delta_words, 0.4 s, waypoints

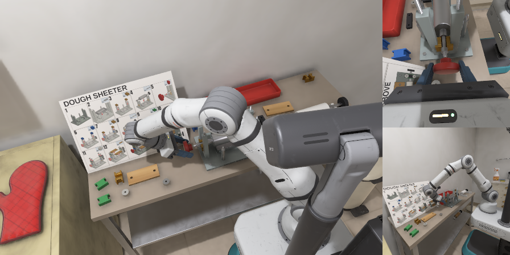R -107 874 657, 68 70 19, 28 0 -96, 56. Base. Camera 1697, -8 75 65, 99 10 0

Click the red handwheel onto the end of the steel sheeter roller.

R right 9 away 3 close 10
